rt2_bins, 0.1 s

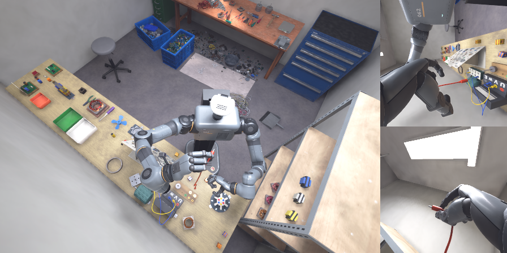R 429 -111 908, -12 97 -21, -13 20 97, 0, tips 25 40 123, 25 62 123, 6 40 64, -13 38 60. L 469 -51 432, 36 -71 -60, 87 49 -6, 31, tips 17 -14 109, 27 -79 110, 6 -43 75, -13 -40 67. Base. Camera 590 -193 1517, -43 2 -90, -1 100 2

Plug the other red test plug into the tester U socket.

0 128 128 128 128 128 128 255 128 128 128 128 128 128 128 128 128 128 128 128 127 127 125 129 126 129 172 128 128 128 128 128 128 128 128 128 128 128 128 128 128 128
